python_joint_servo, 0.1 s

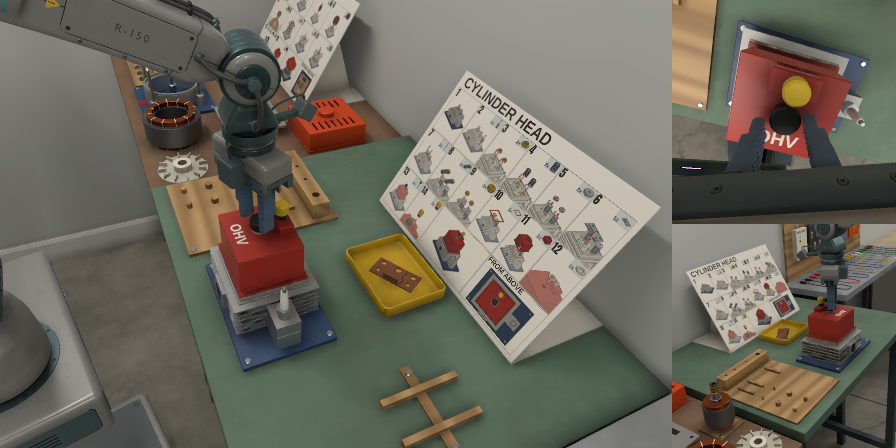R joints 9 4 -6 114 0 62 -25, 439 -99 975, 1 0 -100, 17 -99 0, 36. Torso joints 401. Base. Camera 188 -606 1454, 46 59 -66, 81 -58 5
arm.servo_j([0.156, 0.067, -0.103, 1.988, 0.008, 1.081, -0.430])
arm.gripper.move(0.036)
torso.move(0.401)
base.move(0.000, 0.000, 0.000)

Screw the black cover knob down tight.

arm.servo_j([0.175, 0.071, -0.089, 1.983, 0.010, 1.083, -0.820])
